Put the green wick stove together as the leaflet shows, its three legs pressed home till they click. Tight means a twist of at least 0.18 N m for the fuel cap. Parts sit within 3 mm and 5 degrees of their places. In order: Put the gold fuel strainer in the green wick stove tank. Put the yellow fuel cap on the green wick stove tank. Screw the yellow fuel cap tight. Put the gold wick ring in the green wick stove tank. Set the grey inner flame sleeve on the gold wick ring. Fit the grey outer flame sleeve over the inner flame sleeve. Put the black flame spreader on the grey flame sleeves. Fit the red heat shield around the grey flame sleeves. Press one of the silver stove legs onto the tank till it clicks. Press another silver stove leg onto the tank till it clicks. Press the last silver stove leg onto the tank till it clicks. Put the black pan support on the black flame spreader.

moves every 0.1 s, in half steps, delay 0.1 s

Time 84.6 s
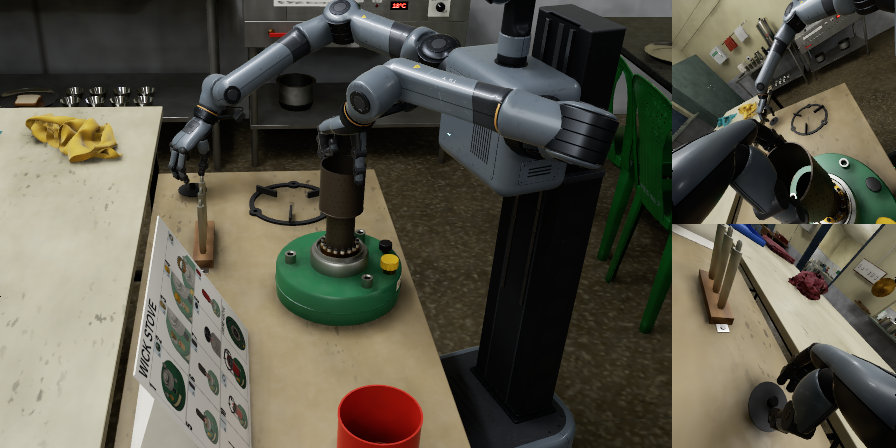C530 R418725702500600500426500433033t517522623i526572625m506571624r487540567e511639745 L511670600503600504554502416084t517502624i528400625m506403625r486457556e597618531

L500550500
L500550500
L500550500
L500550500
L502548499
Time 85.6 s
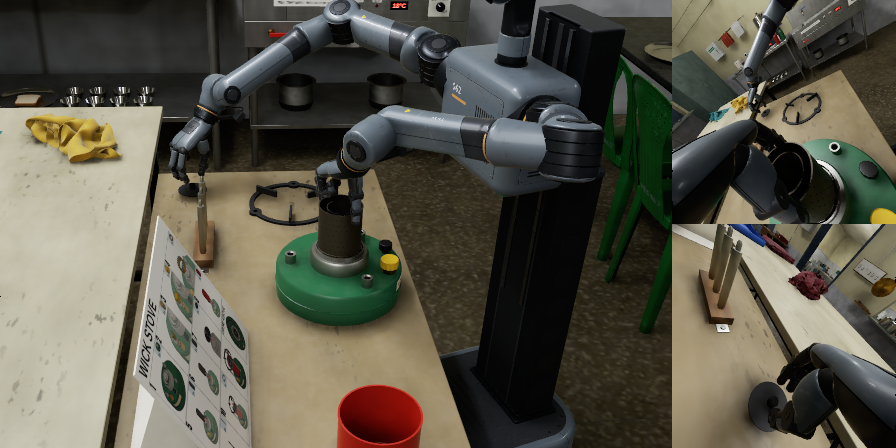C530 R418725702500600500426500433033t517522623i526572625m506571624r487540567e511639745 L511691600503600504553502415084t517502624i528400625m506403625r486457556e594624529

L500512500e497494502
Le497494502
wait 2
L500502500t500494501i500502501m500504501
Lt500501500i500501500m500501500
Li500499500m500499500
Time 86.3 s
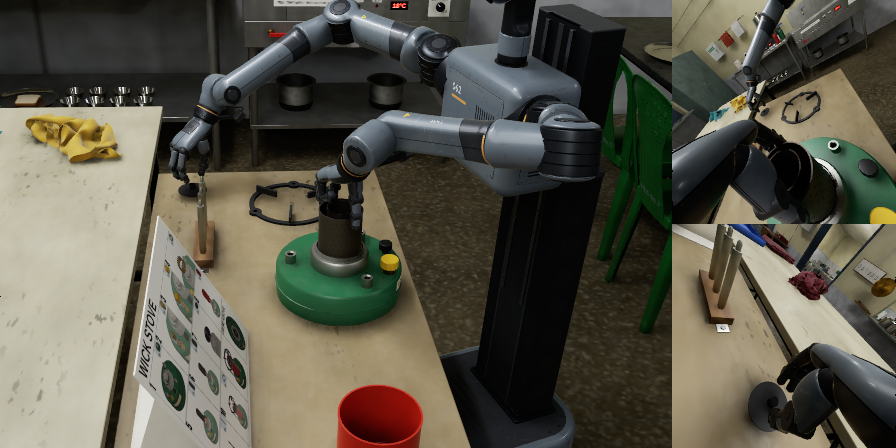C530 R418725702500600500426500433033t517522623i526572625m506571624r487540567e511639745 L511693600503600504553502416086t517504624i529399625m506402625r486457556e593623530

L502502499t500501501m500498500
Lt500501500i500497499m500497500
Lt500501500m500497500
Lt500503499i500497499m500496499
Lt500502500m500497500
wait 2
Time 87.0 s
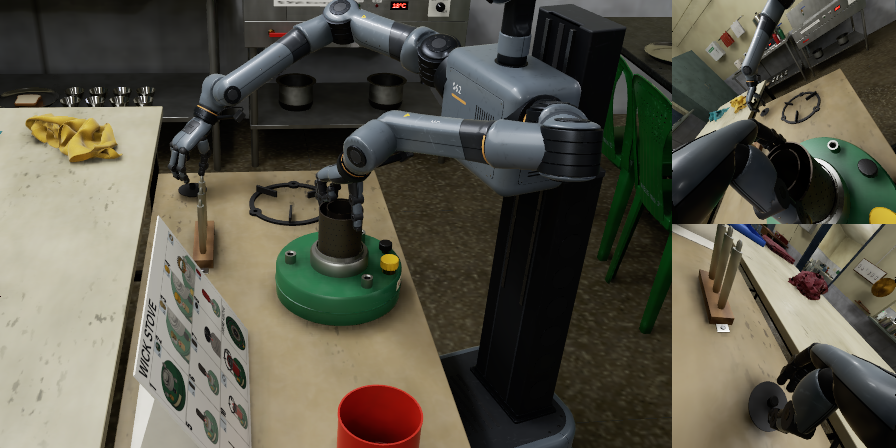C530 R418725702500600500426500433033t517522623i526572625m506571624r487540567e511639745 L511693600503600504553502415095t517508623i529396624m506397625r486457556e594623530

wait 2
R500504500 L500492500
R499510498 L500480500
R498518497 L501464497t500494500i500504500m500505500r500503511
R499524498 L500448493499500498500t500488500i499510500m500510499
R500524500t500504500i500495500m500495500 L501444473t500488500i499510500m500511500
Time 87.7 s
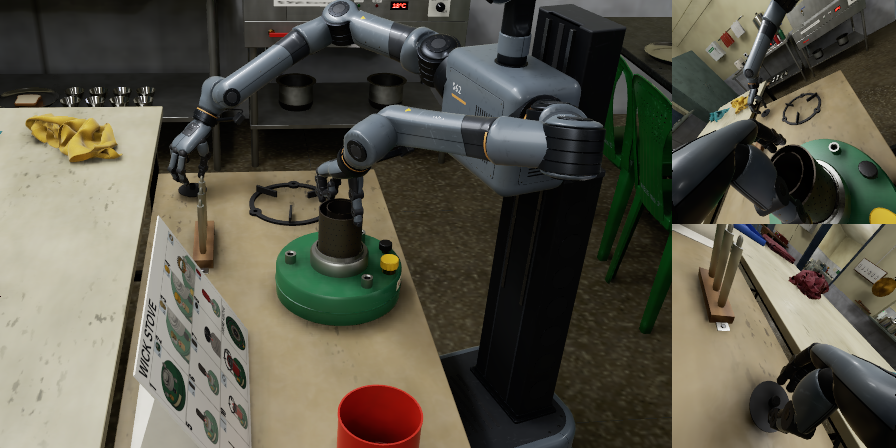C530 R417727702500600500426500433033t517522623i526572625m506571624r487540567e510640744 L511689599503600504553502415092t517506624i529398625m506398625r487458559e595622530

R500518500 L502450443496500498500t500490500i499507499m500512500
R500510500t500504500i500495500m500495500 L506470419493500497500t500488500i499508499m500512500
Rt500504500i500495500m500495500 L506496405492500496500t500487500i499510500m500512500
Ri500495500m500495500 L504512398492500496500t500489500i499511500m500512500e525502498
Rt500503500i500495500m500495500 L504518398492500496500t500491500i499512500m500512500
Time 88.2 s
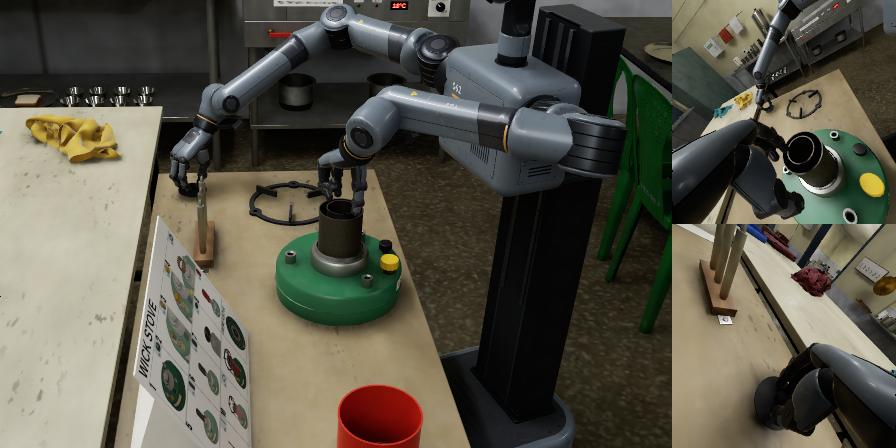C530 R417731702500600500426500433022t517527623i525565625m506565625r487540567e509642743 L512680583505600499553497416054t517487624i527414625m506417625r487460567e602622529

R500500500t500504500i500495500m500495500 L504516398492500496500t500491500i499512500m500512500
Rt500504500i500495500m500495500 L505518400491500497500i499511500m500505500
Rt500504500i499495500m500495500 L504518398491500497500t500497500i499506500m500504500
Rt500504500i500499500m500495500 L504518398491500497500i500502500
Rt500502499i500498499m500499499 L505518400492500496500t500495498i500503499m500505499r500500498
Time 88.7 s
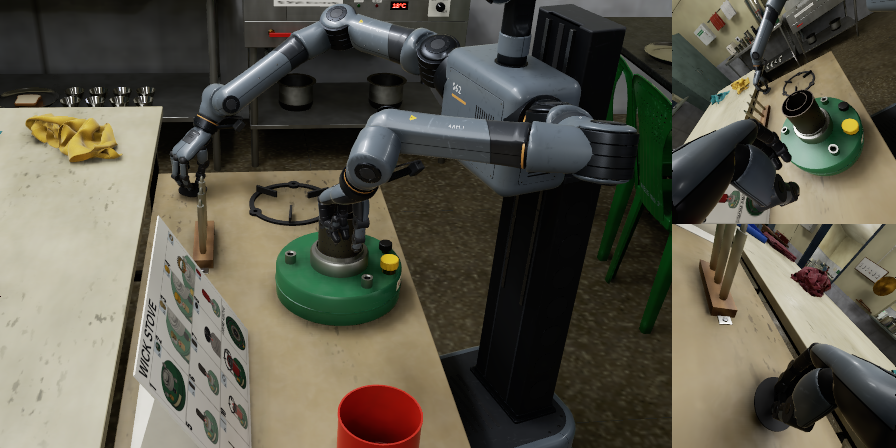C530 R417731702500600500426500433010t517531624i525558625m506558625r487540567e509642743 L513685555508599493553489416027t517475624i525431625m506431625r487460567e607624528

Rt501507498i500496498m500498498r500500498 L505516400492500496500t500499500i500502500m500501500r500500499e493500500
Rt501512497i499493498m500495497r500500497 L505516400491500497500i500501500
Rt501512496r500500497 L505516400491500497500r500500501
Rt501512497i499493498m500494498r500500497 L506520397491500497500m500499500
Rt501512496i499492497r500500497 L504518398491500497500
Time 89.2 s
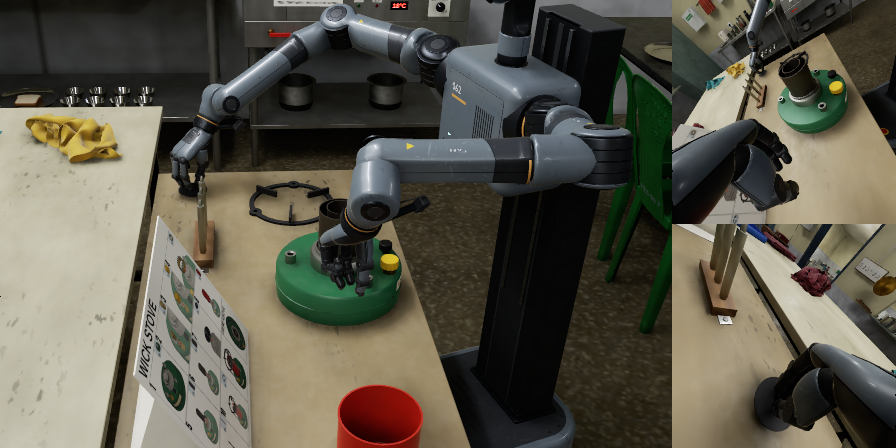C530 R417732702500600500426500433008t517533623i524557625m506557624r487540564e509642743 L514689528511598486553482417024t517474624i525433625m506434625r487460566e605625528

Rr500500497 L503516401491500497500
Rm500494497r500500497 L503516404491500497500
L503516408492500496500
Rr500501497 L505514417493500497500e459512504
L503518433494500499500e465510505
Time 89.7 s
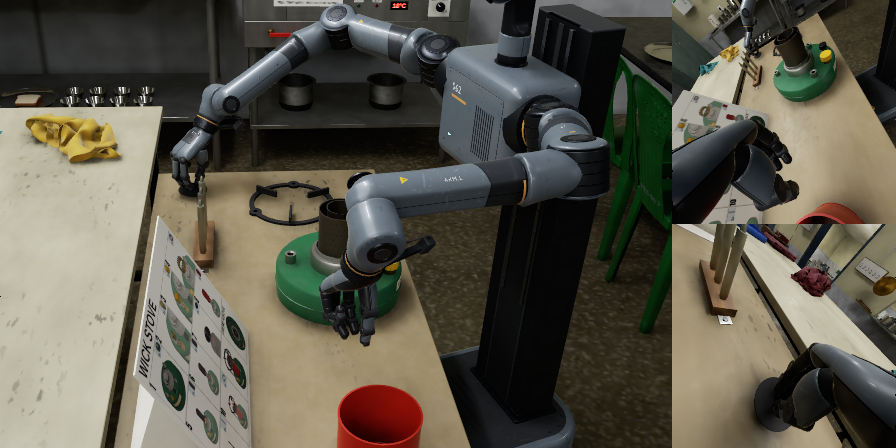C530 R417732702500600500426500433007t517533623i524557625m506556624r487540560e509642744 L515694501515597479552474418024t517474624i525433625m506433624r487460567e596630527

L502522453494500499500
Rr500501499 L502526470
L502524484497500499500
L501518494
hold
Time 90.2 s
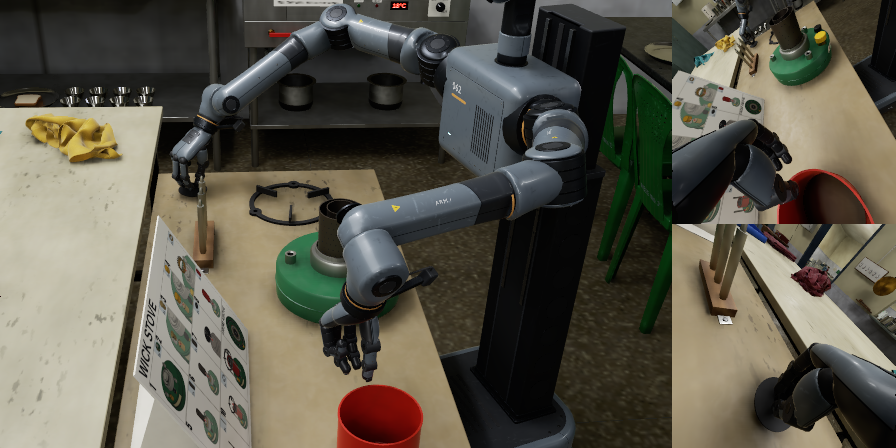C530 R417732702500600500426500433007t517533623i524557624m506556624r487542557e509642743 L515700489516596476551471419024t517474624i525433625m506433624r487460567e589634528

hold
hold
hold
R502482499
R504462495502498499500
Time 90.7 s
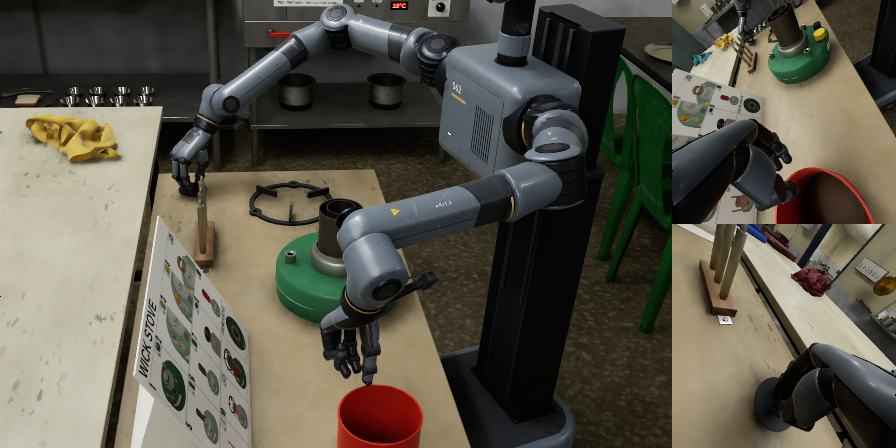C530 R417731702500600500426500433007t517533623i524557624m506556624r487542557e509642743 L515701489516596476551471419024t517474624i525433625m506433624r487460567e589634528

R512438485500496500500
R527424472500494500500e521456517
R547426449500490500500
R566436426500486500500
R577448414500482500500
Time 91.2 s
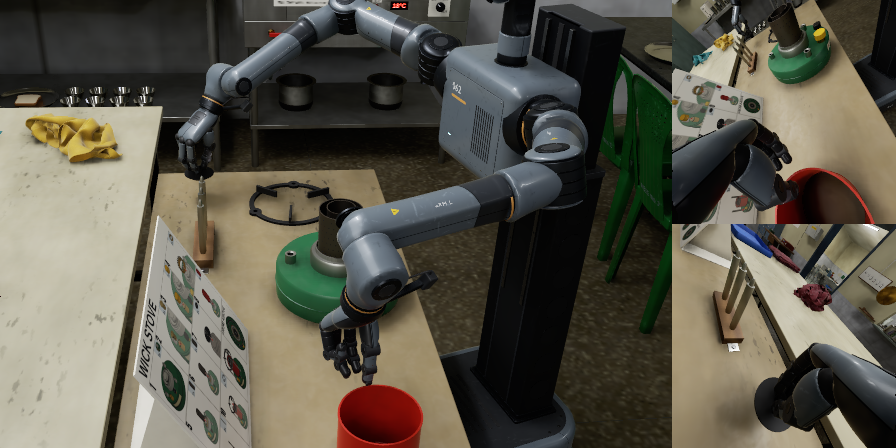C530 R425715693500600500430500428007t517533623i524557624m506556624r487542557e514634747 L515701489516596476551471419024t517474624i525433625m506433624r487460567e589634528

R581456412500482500500
R579458410499482498500
R579458410499482498500
R581458409499482498500e502482496
R581458409499484498500
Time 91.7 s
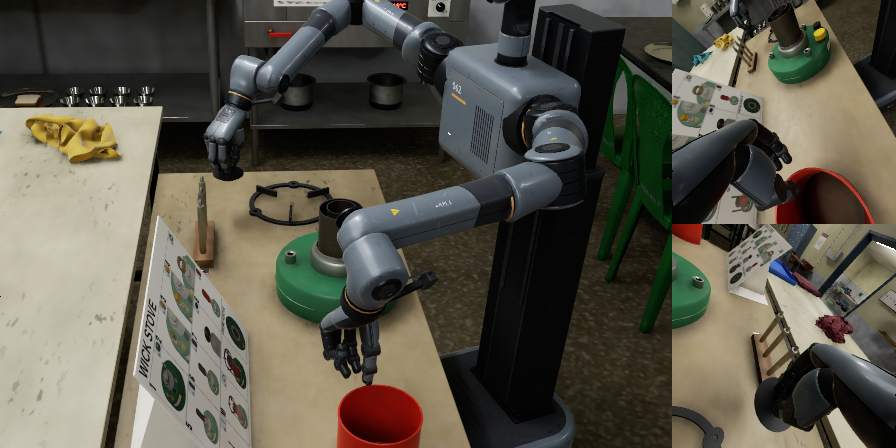C530 R446703669500600500443500418007t517533623i524557624m506556624r487542557e519629751 L515701489516596476551471419024t517474624i525433625m506433624r487460567e589634528

R579458410500484500500
R581460412500482500500
R581460412500482500500
R578458411499482498500e477484470
R579458410499482498500e473480460
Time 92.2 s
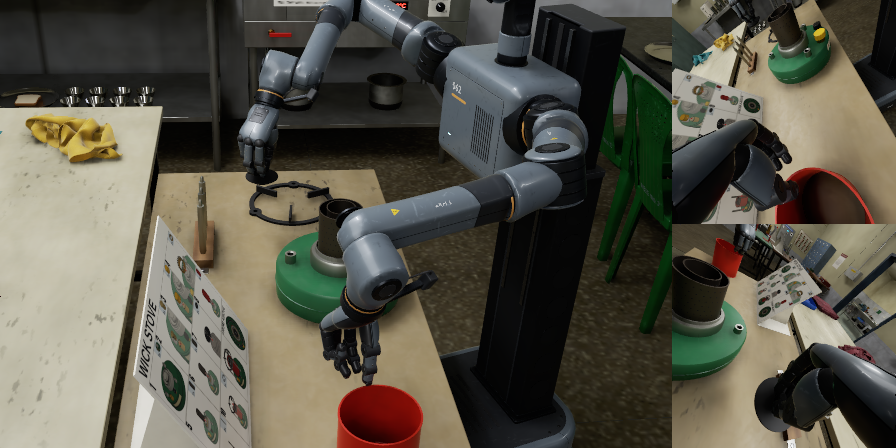C530 R468692645499600500457500410007t517533623i524557624m506556624r487542557e517625747 L515701489516596476551471419024t517474624i525433625m506433624r487460567e589634528

R578458411500484500500
R581460412500484500500
R581458412500482500500
R578460411499482498500
R576460413499484498500e471476428 L500500500
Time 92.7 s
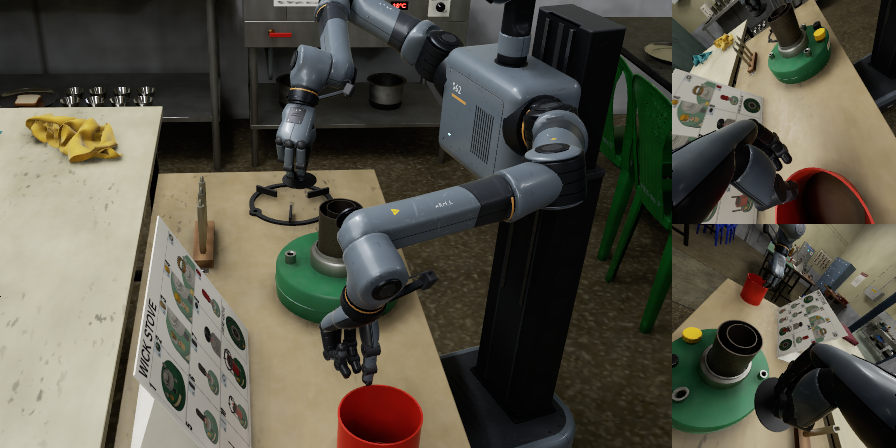C530 R489681621500600500472500404007t517533623i524557624m506556624r487542557e508621735 L515701489516596475551471419024t517474624i525433625m506433624r487460567e589634528

R576462415500484500500e476472425
R568466423498484501500e481478426
R555490439499488498500e483492439
R540516456499492498500e485504452
R520528477498494501500e489510473
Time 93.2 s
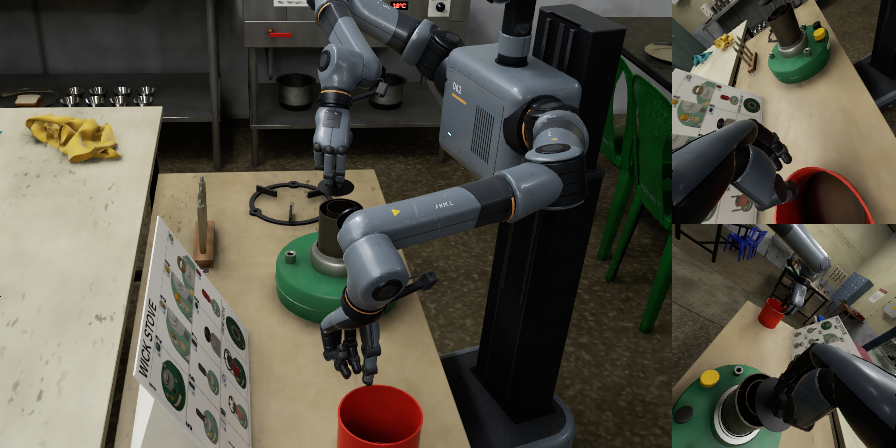C530 R507675600500600501485501401007t517533623i524557624m506556624r487542557e502616716 L516701489516596476551471419024t517474624i525433625m506433624r487460567e589634528

R509528492
R504516499
R501504502
hold
hold
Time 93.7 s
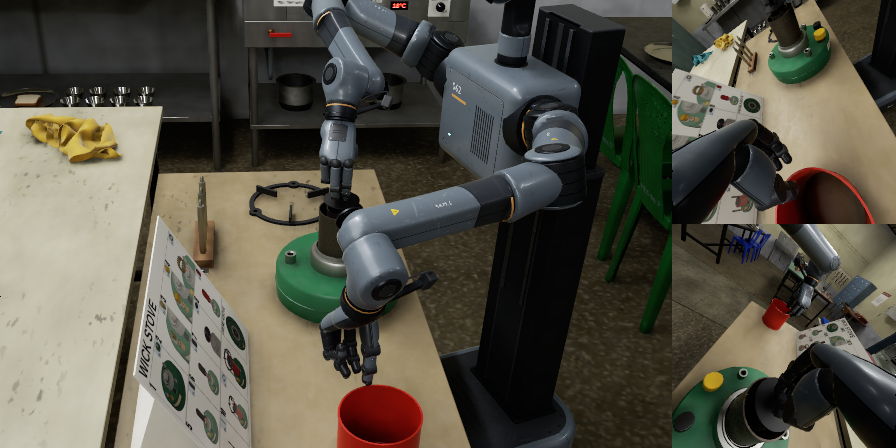C530 R509680598500600500486500401007t517533623i524557624m506556624r487542557e500618711 L515701489516596476551471419024t517474624i525433625m506433624r487460567e589634528

R501502502497500499500
R501506502496500498500
R501510502
R501512502
R500514500
R500512500
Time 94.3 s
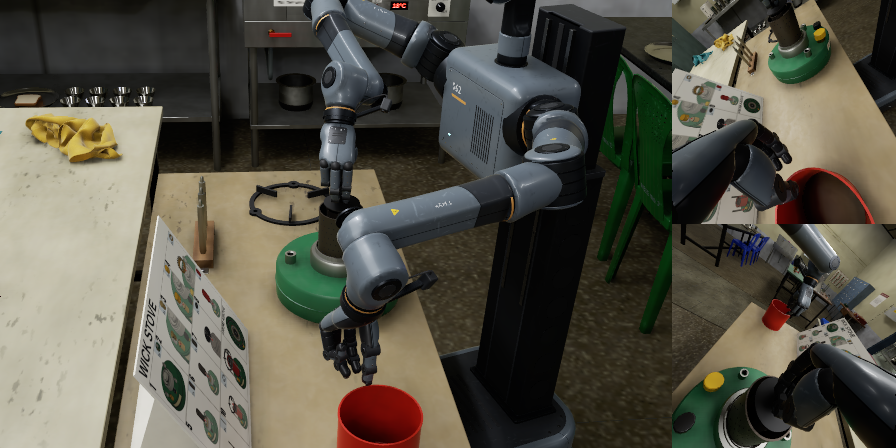C530 R509682598501600498486498401007t517533623i524557624m506556624r487542557e500619712 L515701489516596476551471419024t517474624i525433625m506433624r487460567e589634528

R500506500498500501500t502513496i500494498r500501499
hold
hold
hold
R501500502t501506498i500497499m500497499
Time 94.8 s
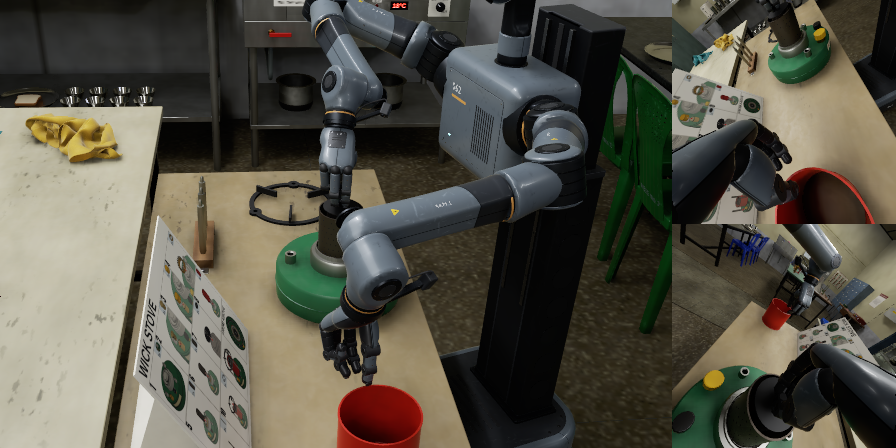C530 R509684598500600498486498401007t517533623i524557625m506556624r486543556e499620712 L515701489516596476551471419024t517474624i525433625m506433624r487460567e589634528

Rt499500500i500499500m500499500
Rt500499500i500501500m500501500
Rt500499500i500502500m500502500
Rt500498500i500502500m500502500
Rt500497500i500503500m500503500
Rt500493500i501509500m500510500r500498504
Rt500495500r500497506
Rt500498500r500498507
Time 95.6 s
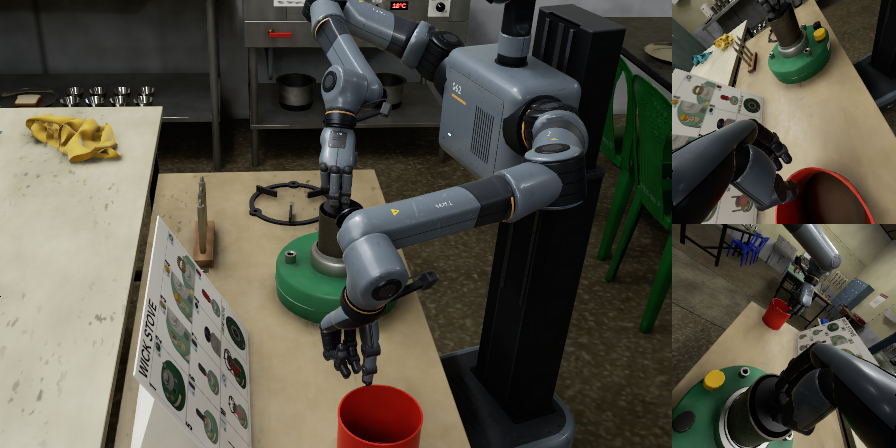C530 R509684598500600498486498401022t517526623i525565625m506564625r487541558e499620713 L515701489516596476551471419024t517474624i525433625m506433624r487460567e589634528

Rr500499506
R498490501t500497500i500504500m500504500r500500504 L500506500
R495472503r500500503 L500516500
R474462515 L497526499
R444464535502500499500 L497534499
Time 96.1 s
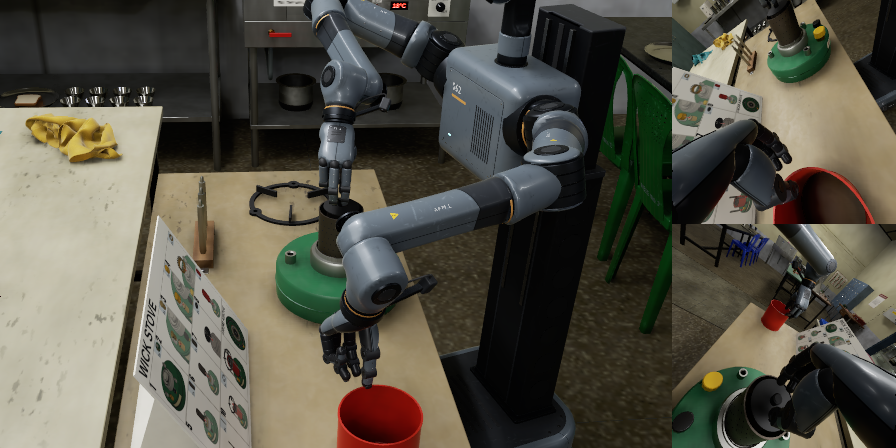C530 R508680599500600497487498401032t517523623i526571625m506571625r487540566e500619713 L515704489516596476551471419024t517474624i525433625m506433624r487460567e589635528

R416468554 L497534499t500494500i500505500m500505500
R399468565e522496558 L500526500497500499500
R391466571503500501500 L501516502t500494500i499505500m500505500
R391464571 Lt500494500i499505500m500505500
R394466569 Lt499495500i499505500m500505500
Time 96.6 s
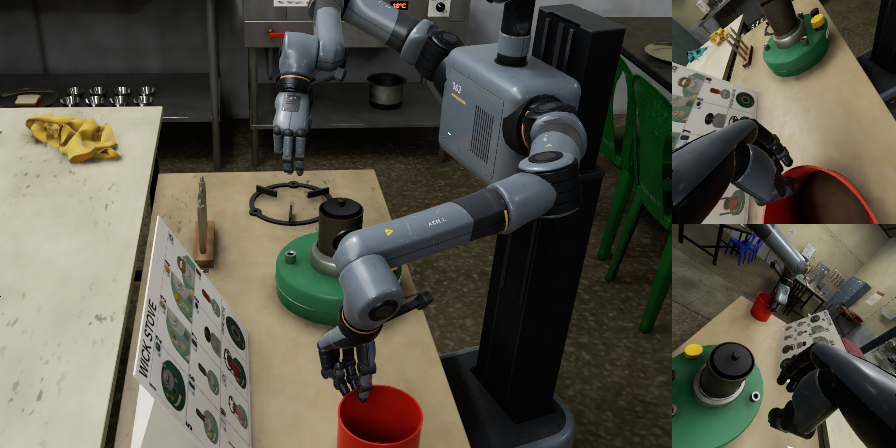C530 R483671615500600499486499401033t517522623i526572625m506572625r487540567e505618726 L515710489516595475551470419012t517468624i525439625m506438625r487460567e588638528

R396468568 Lt499495500i499506500m500505500
R408472560 Lt500494500i499506500m500505500
R421474551e501500502 Lt500494500i499506500m500505500
R441480537503500501500 L500500500t500498499i500502499m500501500
R459486525 Lt502487495i499507497m500504497r500500499
